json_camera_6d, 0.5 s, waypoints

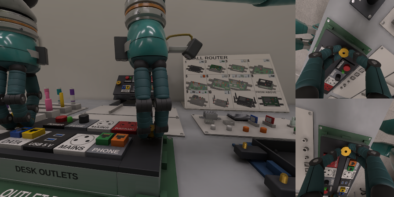R 2 43 193, 4 99 10, 13 9 -99, 15, tips 0 -16 145, 12 16 146, -12 16 146. L -232 37 227, 1 100 10, -38 -9 92, 16, tips 0 17 145, 12 -16 146, -12 -15 146. Base. Camera 134, 0 -99 -16
{"right": {"position": [0.002, 0.043, 0.193], "rotation": [0.991, -0.047, 0.123, 0.127, 0.092, -0.988], "gripper": 0.015, "thumb": [0.000, -0.016, 0.145], "index": [0.012, 0.016, 0.146], "middle": [-0.012, 0.016, 0.146]}, "left": {"position": [-0.232, 0.037, 0.227], "rotation": [-0.925, 0.043, -0.379, -0.381, -0.085, 0.921], "gripper": 0.016, "thumb": [0.000, 0.017, 0.145], "index": [0.012, -0.016, 0.146], "middle": [-0.012, -0.015, 0.146]}, "base": [0.000, 0.000, 0.000]}

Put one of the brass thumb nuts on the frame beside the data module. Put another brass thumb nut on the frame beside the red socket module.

{"right": {"position": [0.004, 0.043, 0.191], "rotation": [0.491, 0.108, -0.864, -0.871, 0.029, -0.491], "gripper": 0.001, "thumb": [0.000, -0.005, 0.141], "index": [0.012, 0.008, 0.144], "middle": [-0.012, 0.008, 0.143]}, "left": {"position": [-0.229, 0.038, 0.227], "rotation": [-0.698, -0.129, 0.705, 0.715, -0.061, 0.696], "gripper": 0.001, "thumb": [0.000, 0.006, 0.140], "index": [0.012, -0.007, 0.143], "middle": [-0.012, -0.008, 0.143]}, "base": [0.000, 0.000, 0.000]}
